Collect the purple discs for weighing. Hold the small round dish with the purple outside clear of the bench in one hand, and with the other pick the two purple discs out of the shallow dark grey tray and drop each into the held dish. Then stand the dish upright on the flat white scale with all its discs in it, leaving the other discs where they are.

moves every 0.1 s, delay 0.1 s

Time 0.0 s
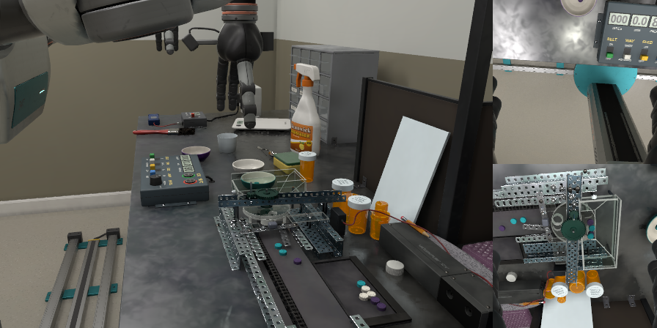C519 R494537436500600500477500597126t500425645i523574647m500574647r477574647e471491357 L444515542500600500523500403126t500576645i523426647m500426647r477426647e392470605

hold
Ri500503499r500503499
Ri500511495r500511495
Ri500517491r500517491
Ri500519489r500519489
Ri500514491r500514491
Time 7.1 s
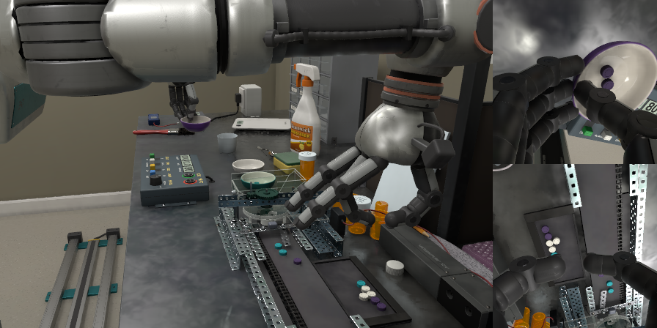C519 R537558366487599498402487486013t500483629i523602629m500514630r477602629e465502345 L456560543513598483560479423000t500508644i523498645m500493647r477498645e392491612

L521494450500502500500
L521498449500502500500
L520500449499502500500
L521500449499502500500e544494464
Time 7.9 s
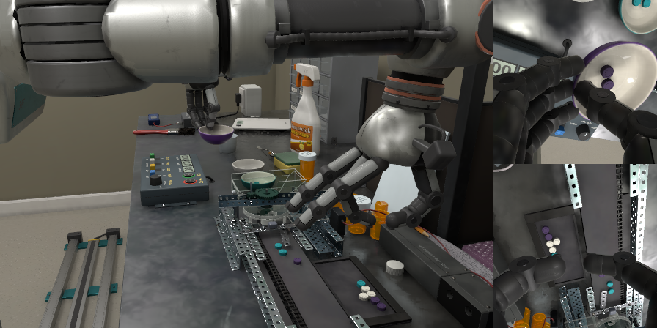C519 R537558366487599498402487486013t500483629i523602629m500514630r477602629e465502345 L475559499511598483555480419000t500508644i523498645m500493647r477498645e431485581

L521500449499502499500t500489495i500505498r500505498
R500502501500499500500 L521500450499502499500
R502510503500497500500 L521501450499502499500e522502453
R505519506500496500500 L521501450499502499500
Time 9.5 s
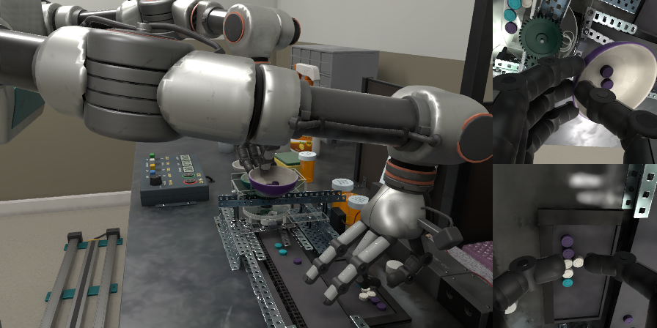C519 R544586375488599495408487464013t500483629i523602629m500514630r477602629e471515357 L504559429509598482546479414000t500508644i523498645m500493647r477498645e450497507

hold
L501500500500500499500
R500504500
R501513500
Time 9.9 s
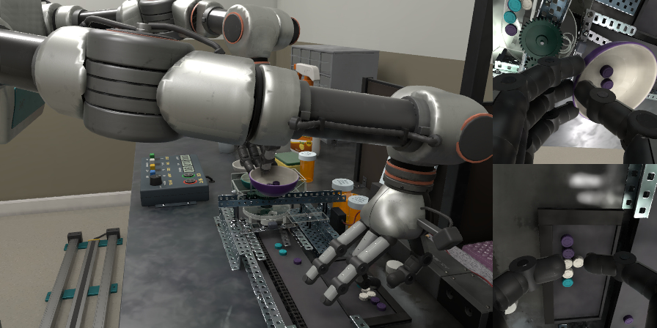C519 R544586375488599495407487464013t500483629i523602629m500514630r477602629e471515357 L504560429510598482546479414000t500508644i523498645m500493647r477498645e450497507

R501517500
R501514500500499500500
R500511500
R500509500
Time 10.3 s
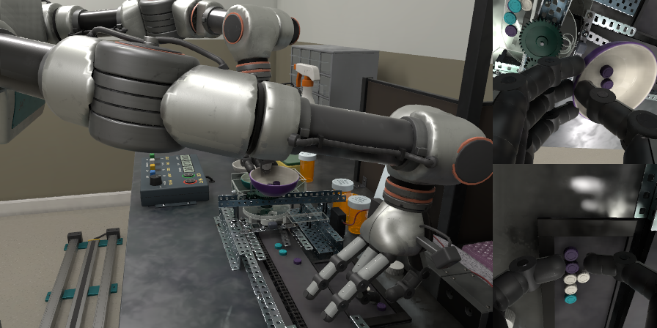C519 R544593375488599495408487464013t500483629i523602629m500514630r477602629e472518359 L504560429510598482546479414000t500508644i523498645m500493647r477498645e450497507

R500507500
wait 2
Rm500497501
hold
Rt500499502 Lt500490496i500505497m500512495r500506497
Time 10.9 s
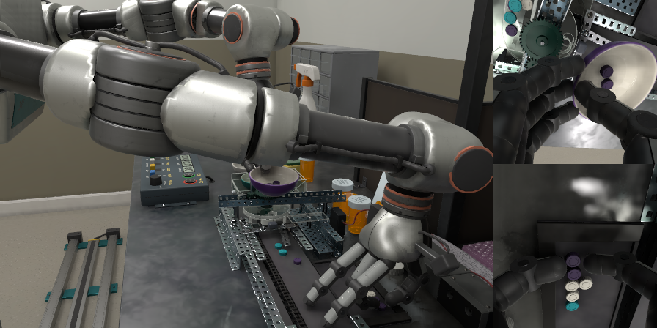C519 R544594375488599495408487464011t500484627i523602629m500513631r477602629e472519359 L504560429510598482546479414000t500508644i523498645m500493647r477498645e450497507

Rm500497501
hold
Rm500497501
hold
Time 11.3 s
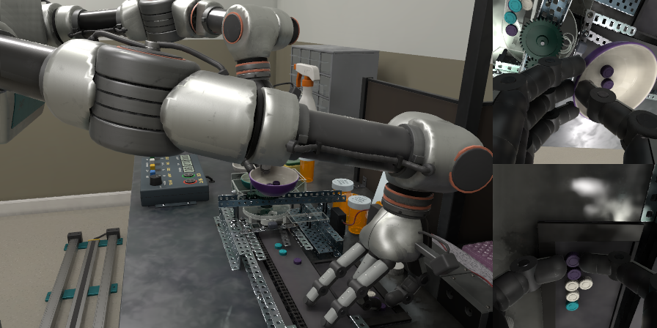C519 R544594375488599495408487464008t500484628i523602629m500510632r477602629e472519359 L504559429510598482546479414000t500509644i523499644m500494647r477498645e450497507

Rm500497501
Rm500497500
Rm500497500
Rt500499501m500497500
Rm500497500
hold
R500499500
R500493500
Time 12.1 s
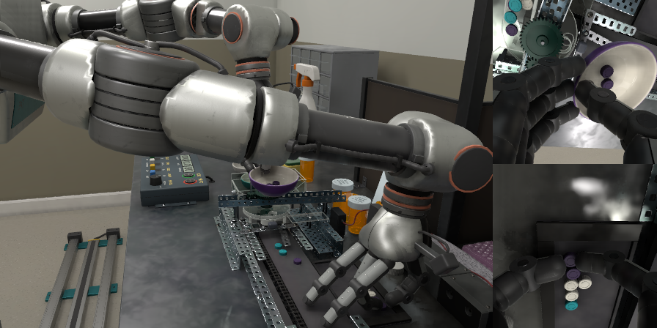C519 R544594375488599495408487464006t500484629i523602629m500507634r477602629e472519359 L504559429510598482546479414000t500509644i523499644m500494647r477498645e450497507

R500485500502500501500
R498478501504499502500t500501500
R493468506506498503500
R488461512508497504500m500498500
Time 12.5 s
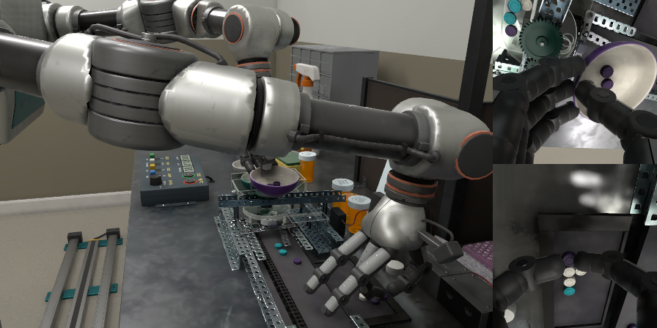C519 R543586376486599499408487462006t500483629i523602629m500507634r477602629e471515356 L504560429510598482546479414000t500509644i523499644m500494647r477498645e450497507

R481462518509497504500
R475467524509497505500
R472470528509497505500
R471472530509497505500
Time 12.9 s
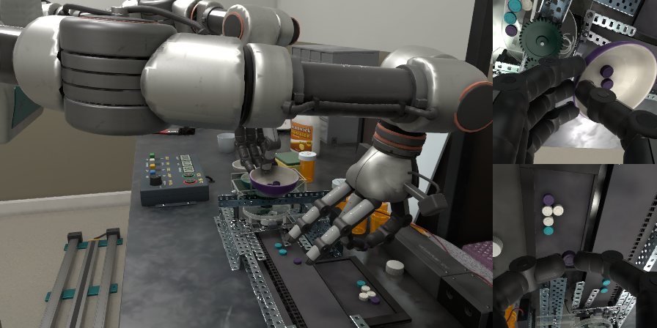C519 R534570385480598511411487456005t500483629i523602629m500506634r477602629e467510349 L504560429510598482546479414000t500509644i523499644m500494647r477498645e450497507

R471472530510497505500
R471474529510497505500
R472479531509497505500
R474486532508497504500e496499495
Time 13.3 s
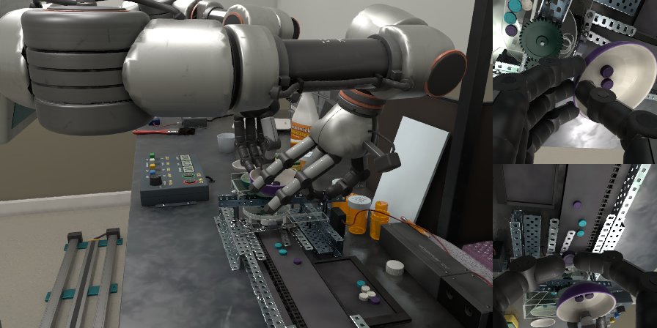C519 R521559398474594522414488451005t500483629i523602629m500506635r477602629e464510344 L504560429510598482546479414000t500509644i523499644m500494647r477498645e450497507

R477495532506498504500
R480503531505500503500
R485508528504500502500
R488508522503500502500
